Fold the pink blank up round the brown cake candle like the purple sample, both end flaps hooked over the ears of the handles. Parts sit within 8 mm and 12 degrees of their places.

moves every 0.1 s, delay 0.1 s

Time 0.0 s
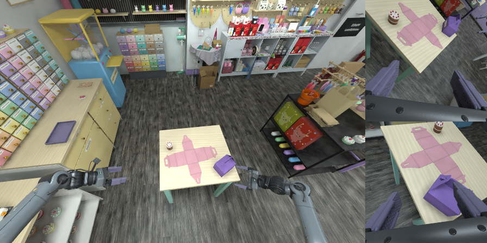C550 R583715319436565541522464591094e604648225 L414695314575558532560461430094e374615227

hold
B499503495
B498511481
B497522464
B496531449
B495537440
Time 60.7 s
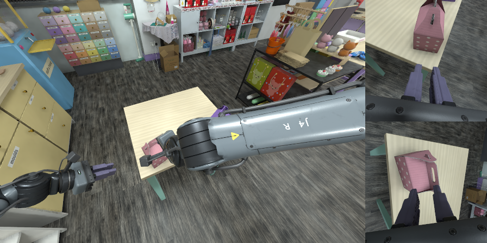C550 R480615316462579549449438560028e573527281 L429636301559565549564500423018e357578199

done
